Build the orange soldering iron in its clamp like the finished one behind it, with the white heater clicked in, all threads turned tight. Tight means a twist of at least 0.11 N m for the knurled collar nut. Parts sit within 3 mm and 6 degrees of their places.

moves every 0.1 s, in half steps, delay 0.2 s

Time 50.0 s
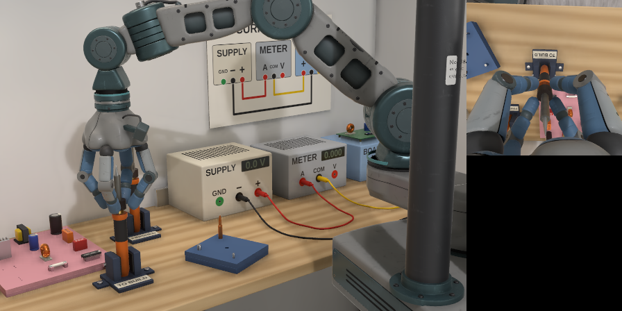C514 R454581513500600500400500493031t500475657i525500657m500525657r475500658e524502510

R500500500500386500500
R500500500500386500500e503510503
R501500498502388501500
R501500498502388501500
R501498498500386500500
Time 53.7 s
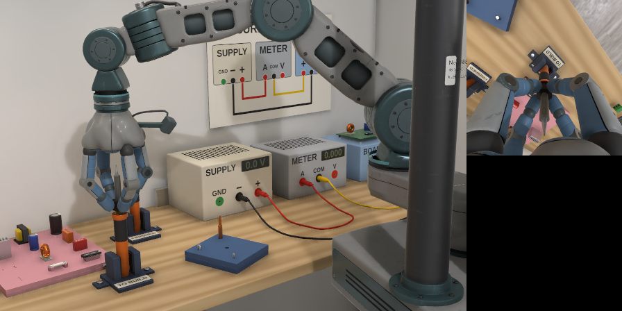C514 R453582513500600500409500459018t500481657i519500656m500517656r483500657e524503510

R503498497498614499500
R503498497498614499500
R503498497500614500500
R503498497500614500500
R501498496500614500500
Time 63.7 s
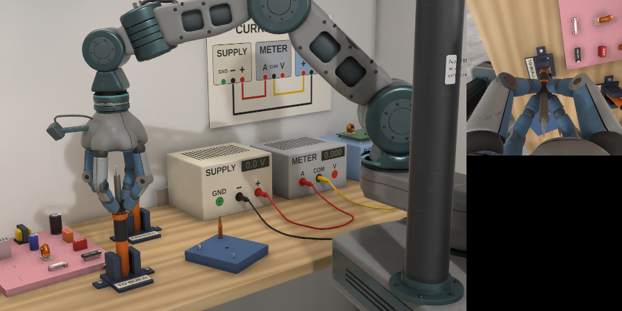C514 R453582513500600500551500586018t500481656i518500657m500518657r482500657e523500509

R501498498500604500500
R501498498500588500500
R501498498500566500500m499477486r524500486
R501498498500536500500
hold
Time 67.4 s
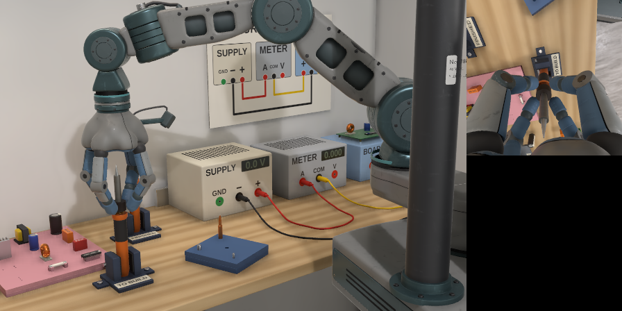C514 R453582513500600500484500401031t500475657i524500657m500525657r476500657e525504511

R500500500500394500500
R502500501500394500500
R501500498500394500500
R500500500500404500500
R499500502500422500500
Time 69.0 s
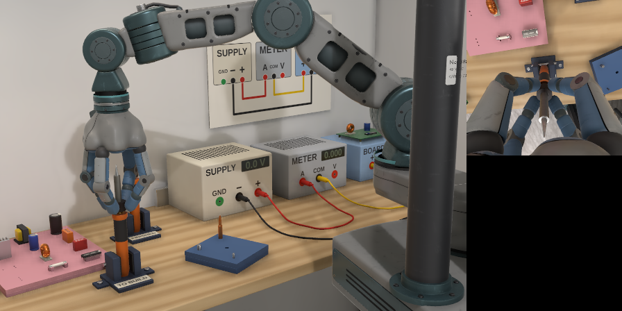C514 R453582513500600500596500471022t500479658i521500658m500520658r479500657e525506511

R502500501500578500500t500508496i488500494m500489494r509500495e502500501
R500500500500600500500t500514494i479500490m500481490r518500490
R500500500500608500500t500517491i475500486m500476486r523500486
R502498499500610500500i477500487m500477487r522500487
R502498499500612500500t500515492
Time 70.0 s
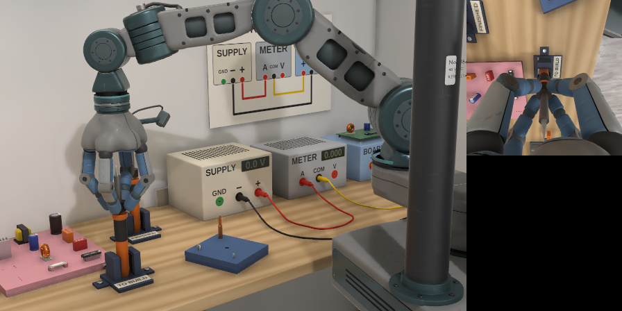C514 R453582513499600500465500407018t500481657i518500657m500518657r482500657e525504511

R502498499500610500500
R502498499498612499500
R502498499498612499500e501500502
R502498499500610500500
R502498499500610500500
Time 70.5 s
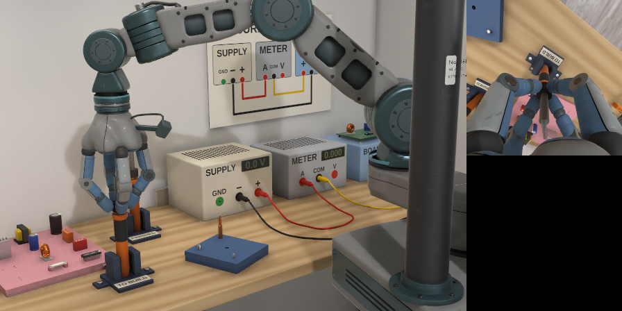C514 R453582513500600500402500481018t500482657i518500657m500518657r482500657e524503510

R502498499500612500500
R502498499498612499500
R502498499498612499500
R502498499500610500500
R502498499500610500500e500500500
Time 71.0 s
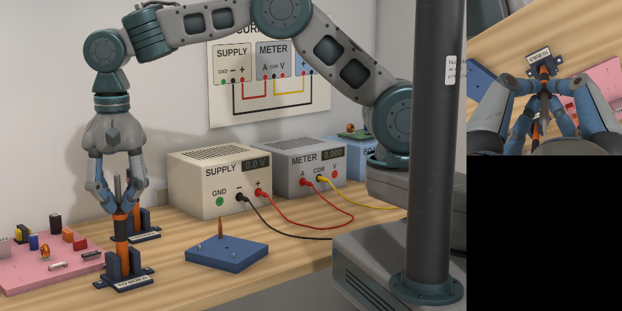C514 R453582513500600500431500573018t500482657i518500657m500518657r482500656e524501510

R502498499500612500500
R502498499500606500500
R501498498500580500500
R501498498500554500500
R501498498500540500500
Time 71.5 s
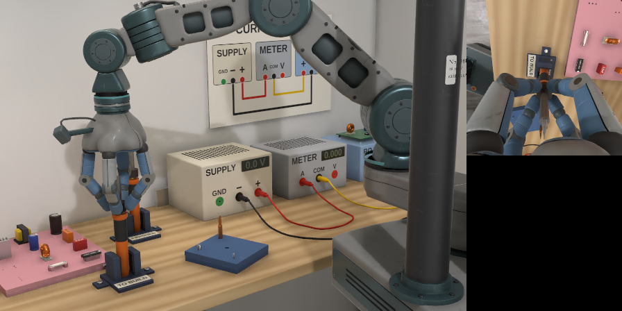C514 R453582513500600500521500598018t500482657i519500657m500518657r482500656e524501509

R501498498500536500500
R501498498500534500500
R502498499500534500500
R502498499500536500500
R501498498500536500500
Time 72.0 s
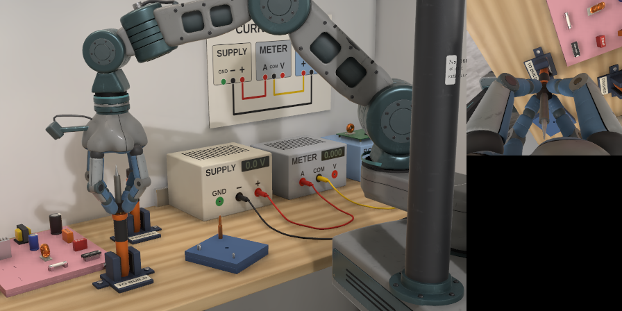C514 R453582513500600500555500584018t500482657i519500657m500518657r482500656e523500509

R501498498500536500500
R501498498500534500500
R501498498500526500500
R501498498499516502500
R502498499499512502500
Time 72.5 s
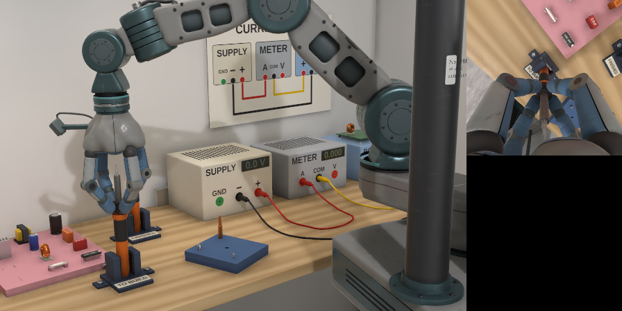C514 R453582513500600500578500563018t500482657i519500657m500518657r482500656e523499508

R502498499500512500500
R501498498500512500500
R500500500500498500500
hold
hold
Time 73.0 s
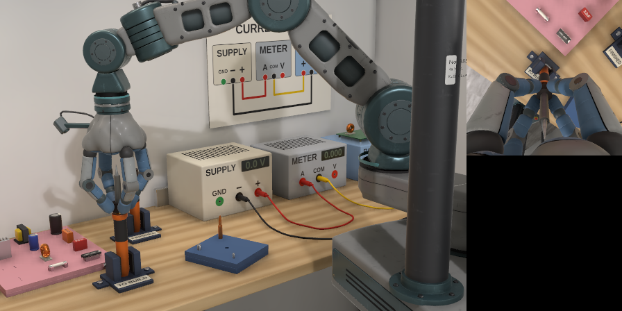C514 R453582513500600500584500554019t500481657i519500657m500518657r482500656e523499508

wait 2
Rt500510495i484500492m500483491r516500492
Rt500503499i495500498m500495498r505500498
Rt500499500i501500500m500501500r499500500
R501496498t500497500i503500500m500503500r497500500
R500484500t500495500i505500500m500506500r495500500
R500468500t500481500i518500500m500519500r481500500
R502450501t500472500i529500499m500529499r471500500
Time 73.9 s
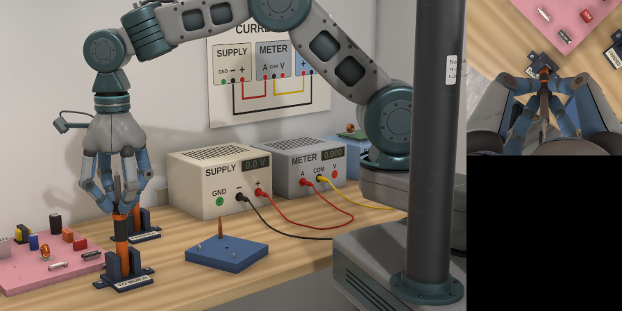C514 R453582512500600500582500557024t500478657i522500658m500521657r479500657e524499508

R502438501t500469500i533500500m500532500r467500500
R500428500i522500500r477500500
R500422500499500502500t500490500
R500420500501500513500
R502422501502500523500i502500500
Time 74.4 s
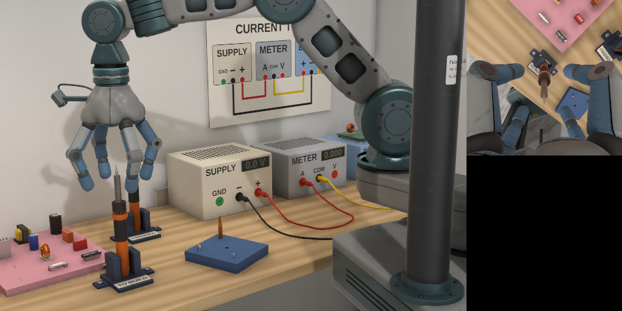C514 R453567513499600500582501557095t500443657i557500658m500556658r444500657e526495508

R504426501503500532500
R500430500502500538500
R500438500501500540500
R500444500501500540500
R498452499502500538500
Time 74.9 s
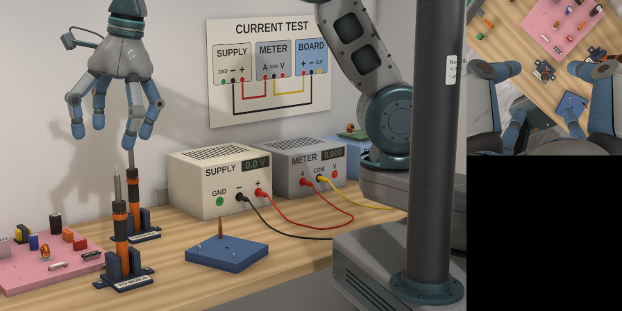C514 R453547513474596502579521557099t500441657i559500658m500559657r441500657e544486508

R496460501502500536500
R498470501502500532500
R500478500501500525500
R500488500502500515500
hold
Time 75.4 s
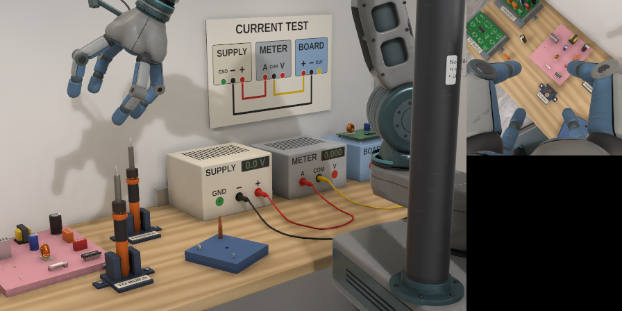C514 R451536513445583504569544557099t500441657i559500658m500559657r441500657e561482510

hold
hold
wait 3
R500502500
hold
hold
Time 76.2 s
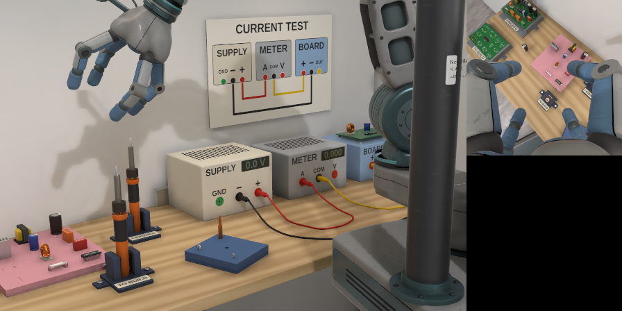C514 R451535513441581504567546558099t500441657i559500658m500559657r441500657e562482510

R500500500
hold
hold
hold
hold
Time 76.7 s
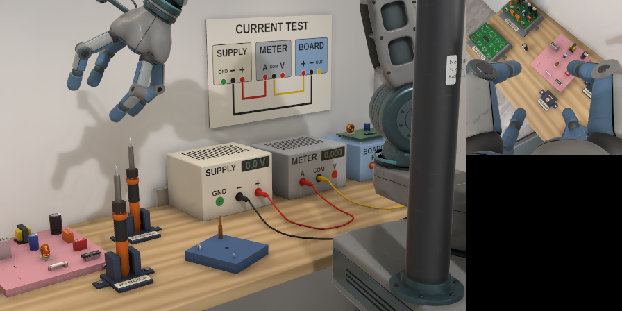C514 R451535513441581504567546558099t500441657i559500658m500559657r441500657e562482510

hold
hold
hold
hold
hold
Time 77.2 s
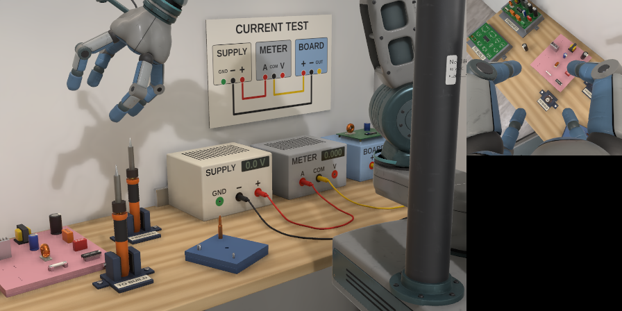C514 R451535513441581504567546558099t500441657i559500658m500559657r441500657e562482510

done
